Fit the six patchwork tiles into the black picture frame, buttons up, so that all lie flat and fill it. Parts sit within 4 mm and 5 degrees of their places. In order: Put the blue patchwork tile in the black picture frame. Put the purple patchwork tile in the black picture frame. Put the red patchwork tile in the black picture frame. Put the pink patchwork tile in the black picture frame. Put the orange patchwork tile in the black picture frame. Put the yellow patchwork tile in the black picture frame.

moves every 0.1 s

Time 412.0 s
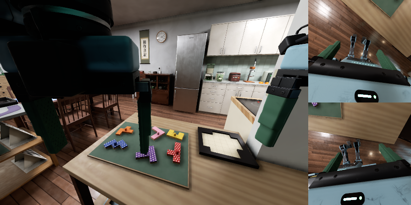C520 R556530287500600501600500501110e619512262 L481531283500600500600500502110e410505276 E500520

hold
B502502502
B507506506
B515512511
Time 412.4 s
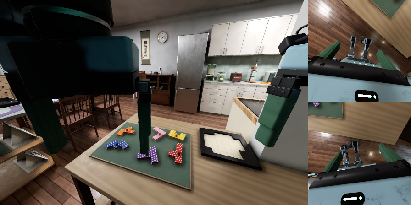C520 R556530287500600501600500501110e619512261 L480531283499600500600501502110e411505276 E500520

B522519517
B528525523
B533529527
B537532530
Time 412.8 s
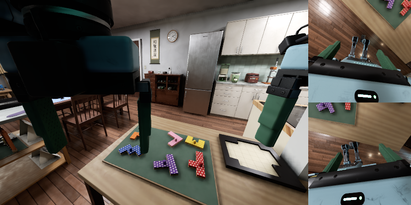C520 R556530287500600501600500501110e621512258 L481531283499600500600501502110e413505275 E500520

B539535532
B540536533
B540536533
B539535532
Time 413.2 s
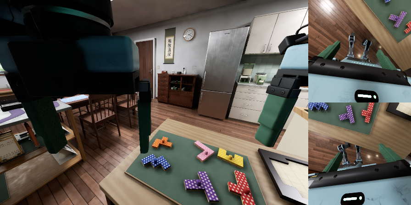C520 R556530287500600501600500501110e622512258 L481531283500600500600500502110e413505274 E500520

B537533530
B533529527
B528524523
B522519519
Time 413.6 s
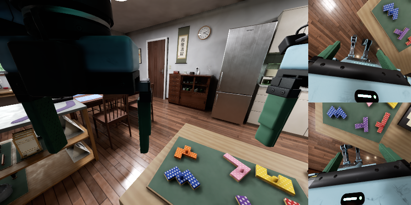C520 R556530287500600500600500501110e621512259 L481531283500600499600500502110e412505275 E500520

B516513513
B509507507
hold
hold
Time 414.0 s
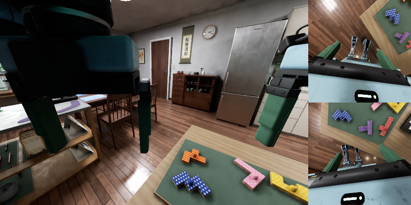C520 R556530287500600500600500501110e619512261 L481531283500600499600500502110e410505276 E500520

hold
hold
hold
hold
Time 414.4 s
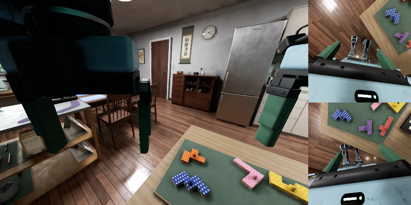C520 R556530287500600501600500501110e619512261 L481531283500600500600500502110e410505276 E500520

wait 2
E497501
E493503
E492503
hold
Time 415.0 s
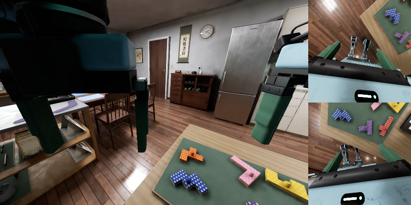C520 R555530288500600501600500503110e618512264 L479530282500600500600500504110e409505274 E499521

hold
hold
hold
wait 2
R497505503500499500481 L494501500
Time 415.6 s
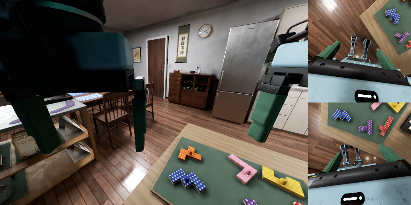C521 R554530288500600501600500504109e618512265 L479530282500600500600500505110e409505273 E498521

R494511508500498500461 L487503500
R489519514500497500500 L477506500
R485526519500496500464 L470507500
R481534524500494500500e490511518 L466508500e470511490
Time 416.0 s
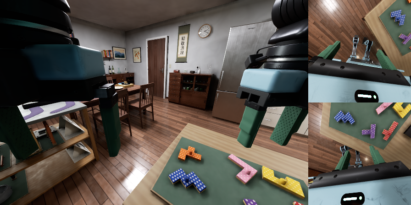C521 R549540295500600500600500510052e616515270 L468533282500600500600500505110e401508271 E498521

R477540528500492500473e487513521 L466508500
R476543530500490500500e485516523 L466507499
R475545532500489500500e481518525 L465508499
R476546531500489501500e482520523 L465508500
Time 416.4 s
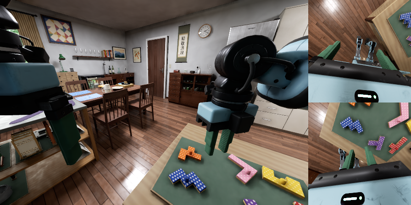C521 R538559308501600500597499525031e609521280 L453537281500600499600500505110e388514266 E498521

R477547529500489501500e483521521 L466508500
R481550524501490500500e484522519 L467507499
R486551519501491500500e489524515 L469507499
R491546512500493501500e495523510 L476506500e483508484
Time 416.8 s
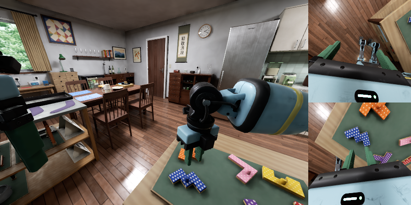C521 R531580318501600500592500538031e602531288 L439540281500600499600500505110e377521259 E498521

R495539506500494501500 L483504500e488503486
R498527502501496500500 L492501499
R500518501501498500500
R500509501
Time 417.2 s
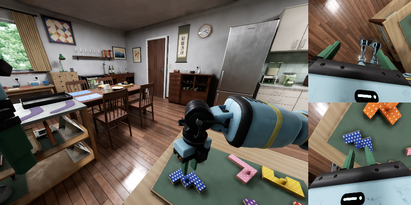C521 R530591319500600500590500543031e601538290 L436541281500600499600500505110e374522255 E498521

hold
R500500500
hold
E498501
E483507
